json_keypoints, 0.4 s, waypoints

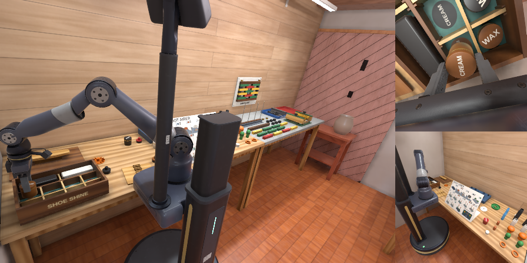R 300 543 98, 0 1 -100, -99 11 0, 49. Base. Camera -588 481 688, 68 -62 -39, -62 -77 12
{"arm": {"points": [300.6, 542.3, 218.4, 334.8, 539.3, 98.3, 266.1, 547.0, 98.5]}, "base": [0.0, 0.0, 0.000]}

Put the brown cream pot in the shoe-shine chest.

{"arm": {"points": [299.9, 542.0, 186.5, 331.3, 539.6, 66.5, 268.5, 546.7, 66.6]}}
